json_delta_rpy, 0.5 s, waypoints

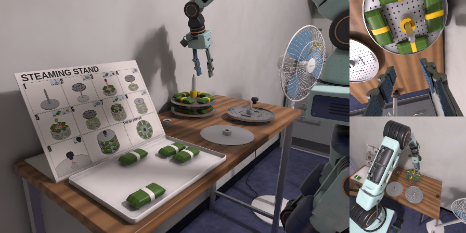R 583 -182 193, -3 -34 -94, 99 -10 0, 52. Base. Camera 11 917 379, 53 -79 -31, -83 -56 1

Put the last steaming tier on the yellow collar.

{"arm": {"position": {"x": -131.3, "y": -17.5, "z": -31.7}, "rotation": {"roll": -0.1, "pitch": 0.2, "yaw": 0.0}}}
